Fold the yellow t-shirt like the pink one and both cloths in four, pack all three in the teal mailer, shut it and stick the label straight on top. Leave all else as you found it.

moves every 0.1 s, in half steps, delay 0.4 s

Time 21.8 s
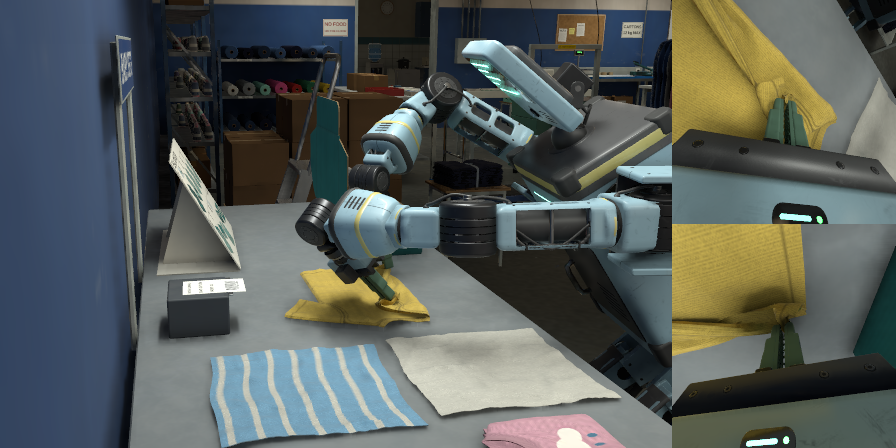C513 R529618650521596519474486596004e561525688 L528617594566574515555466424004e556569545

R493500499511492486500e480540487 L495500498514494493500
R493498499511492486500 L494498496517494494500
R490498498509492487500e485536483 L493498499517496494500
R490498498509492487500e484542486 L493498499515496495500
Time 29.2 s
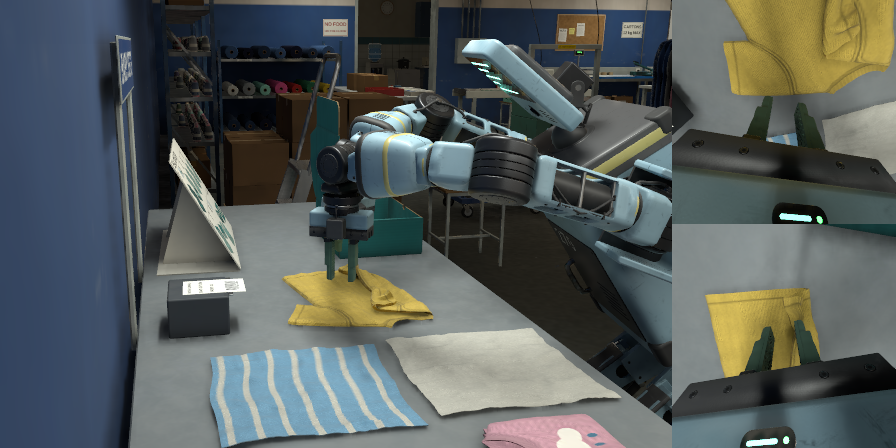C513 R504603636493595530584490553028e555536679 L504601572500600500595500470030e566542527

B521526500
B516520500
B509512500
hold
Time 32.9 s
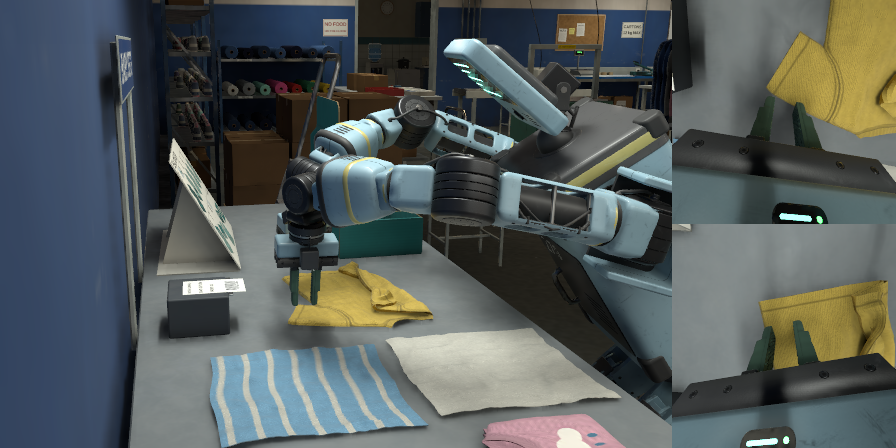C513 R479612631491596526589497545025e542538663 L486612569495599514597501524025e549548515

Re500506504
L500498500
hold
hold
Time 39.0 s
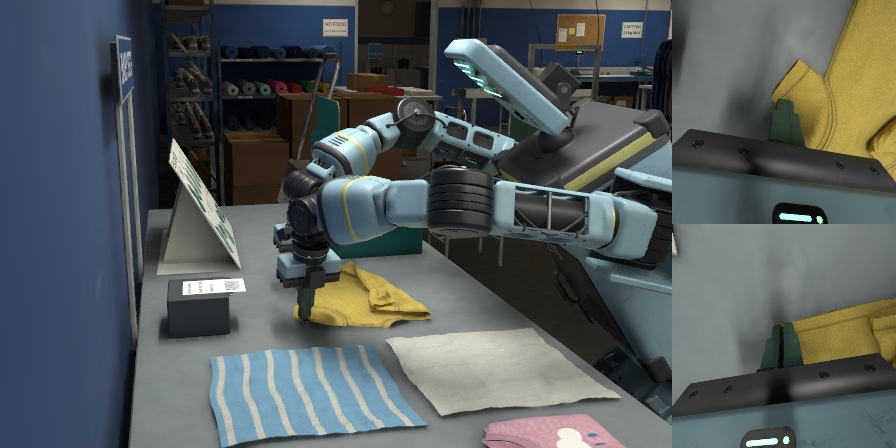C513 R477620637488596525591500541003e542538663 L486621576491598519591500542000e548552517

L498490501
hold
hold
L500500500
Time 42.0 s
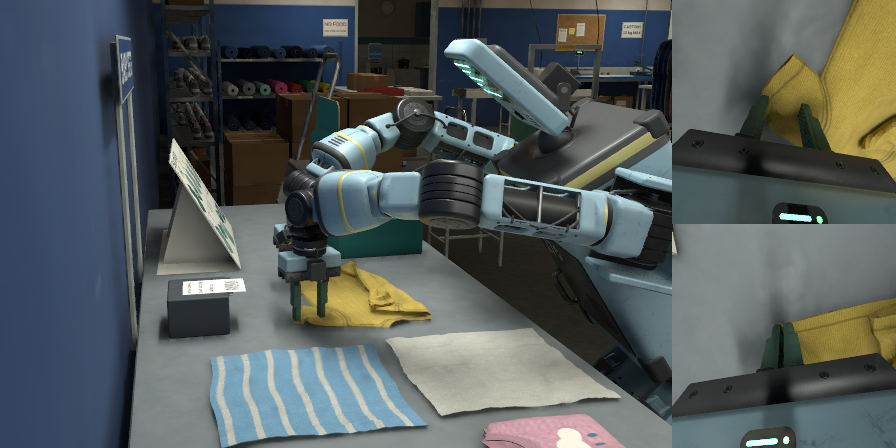C513 R477620637489596525591500541003e542538663 L488622577499600501591500542040e546552527

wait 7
L503508501499500498490
L506508504499500498490
L505508502500500500497
L503508501
hold
hold
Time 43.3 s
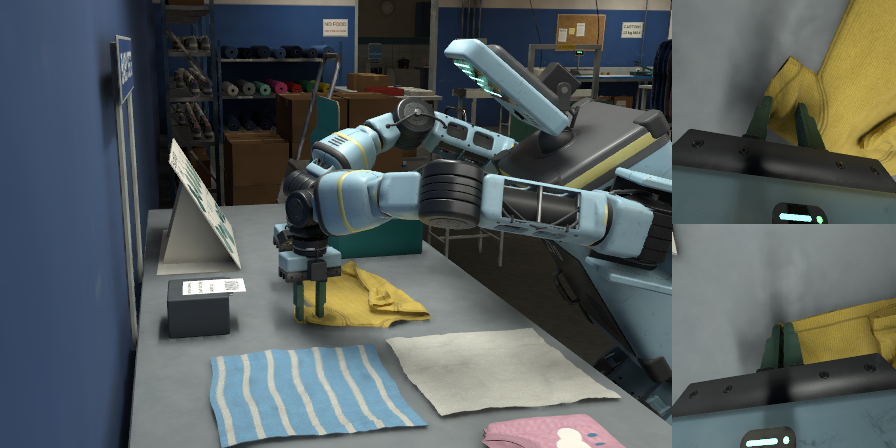C513 R477620637489596525591500541003e542538663 L488622577500600501591500542030e546552527

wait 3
L503508501500500500490
L505508502500500500490
L505508502499500498495
hold
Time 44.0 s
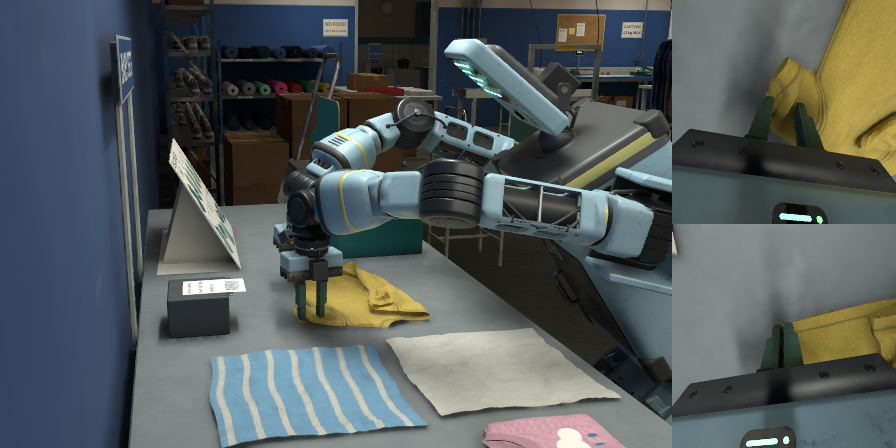C513 R477620637489596525591500541003e542538663 L489622577499600501591500542028e546551527

hold
hold
hold
L503508501500500500492
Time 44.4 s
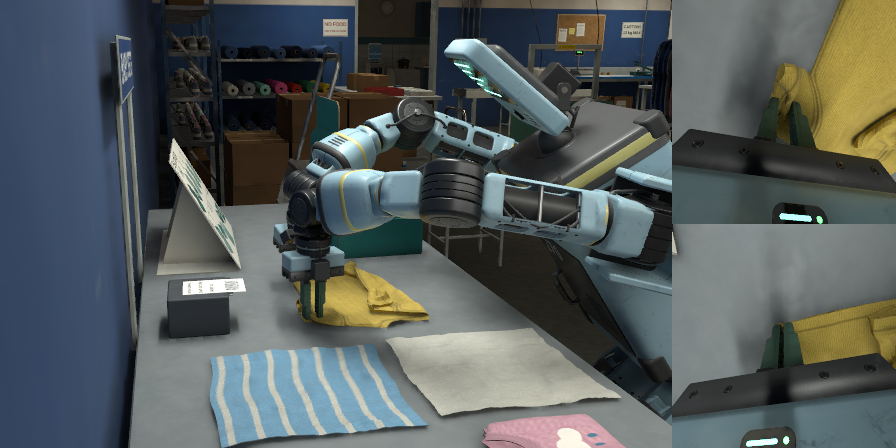C513 R477620637489596525591500541003e542538663 L490622577499600501591500542015e546551527

L506508504500500500492
L505508502500500500495
hold
L503506501
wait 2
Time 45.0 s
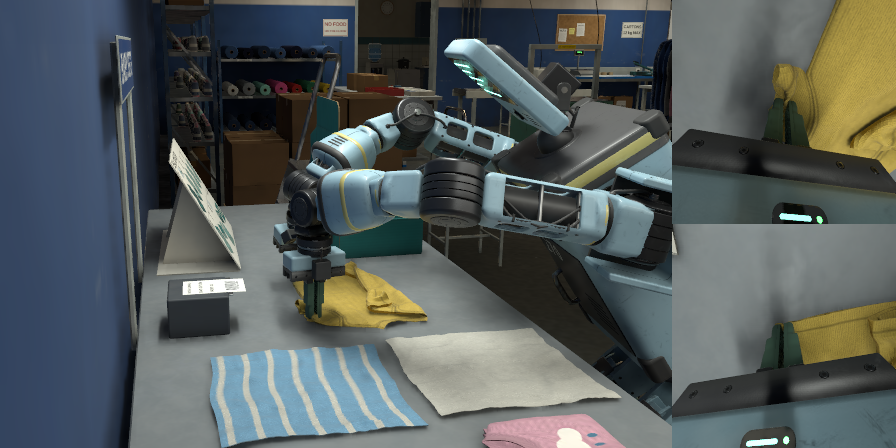C513 R477620637489596525591500541003e542538663 L490622578499600501591501542005e546551526

L500508500
hold
hold
R502506499498500501500 L502502499500502500500
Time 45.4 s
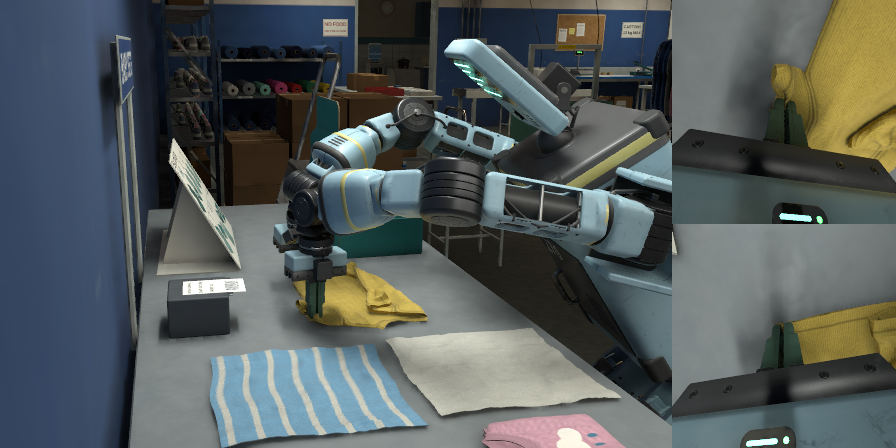C513 R477620637489596525591500541003e542538663 L491622578499600501591501542003e546550526

R503502501497500504500e502496517 L503494501499502503500
R503498501496500506500e503494525 L504486503497500508500
R504494503495500509500e506488526 L506478504496500511500
R505490502495500512500 L510474502496502511500
R505488502493500512500e511480532 L511472504495502513500
R508490503493500512500e509486536 L514474506495502513500
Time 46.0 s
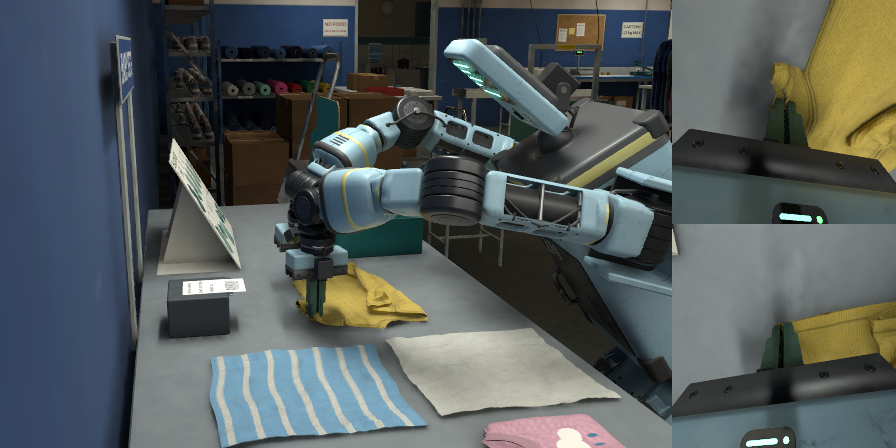C513 R477620637487596523591503541003e542537664 L491621578497600501591502541003e546550526

R509490505493502512500e510486533 L517476507495502513500
R508490503493502512500e511486532 L519478506495502513500
R510492502493500512500e510488530 L521480507495500513500
R512494505494500514500e513486531 L522482509495500513500
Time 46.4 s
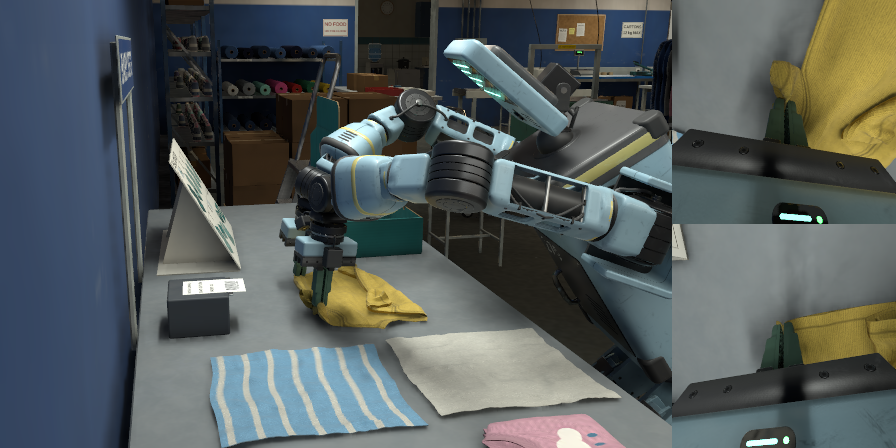C513 R478618638478596519590512541003e544534670 L493615579488599497591512540003e548544524

R512492505493500512500e513488531 L523484511495502513500
R512494505493500512500e512490530 L523486511495502513500
R512494505493500512500e512492530 L525490510495502513500e508484498
R513498505493502512500e510496530 L525492510495502513500e504496494
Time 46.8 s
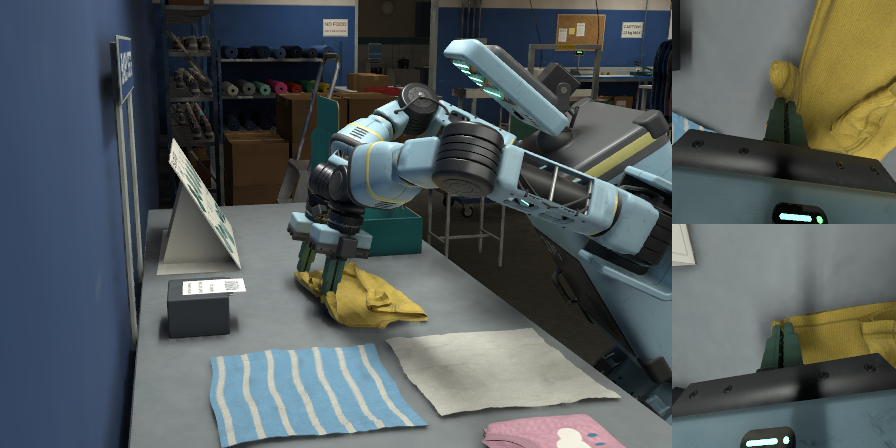C513 R480617639469594514589523540003e547531677 L498611581477597494589523539003e551537523

R513498505493500512500e510498530 L526494512495502513500e503496496
R512498505493500512500e510500530 L526496512495502513500e500498500
R512498505493500512500e510502529 L528498511495502513500e498504501
R512500505495502512500e508506530 L528500511495500513500e500500504
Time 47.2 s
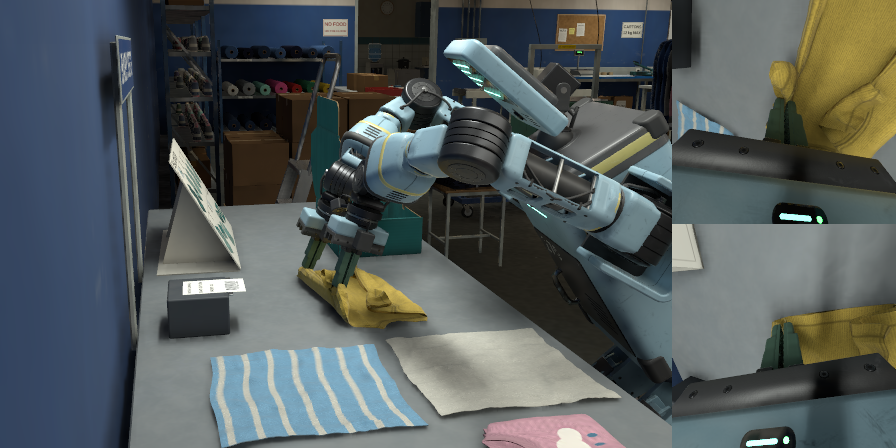C513 R483615640460591509586534538003e549529684 L503608583467594491587534537003e553532523

R512502505495502512500e508508530 L526504512495500513500
R512504505493500512500e506514530 L526506512495502513500
R511502504493500512500e506514530 L525508510495502513500e495504513
R511502504493500512500e506518530 L525512510494502514500e489518510
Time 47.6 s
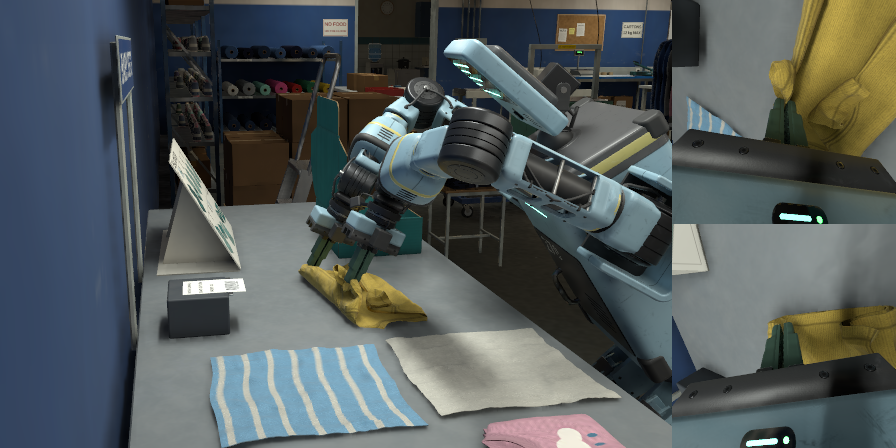C513 R486615641452587505583544536003e552528691 L509607585458590489583544534003e553532522

R508504503493500512500e505520529 L522516509495502516500
R506506504493500512500 L520516508495502516500
R505504502493500512500e502528528 L520516508495502516500
R505504502495502512500e501534529 L516520505495502516500
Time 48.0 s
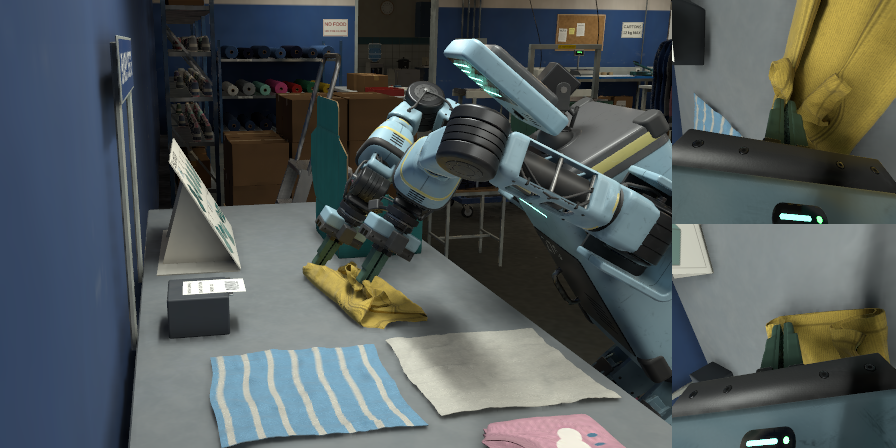C513 R488615642444583501578553533003e553531697 L514608588448584486578553532003e553531525

R505504502495502512500e501538529 L512520505495502513500
R503504501495500509500e502536526 L508516503496502511500
R501504502496500506500e502532521 L505512502498502510500
Re501516511 L503506501498500505500
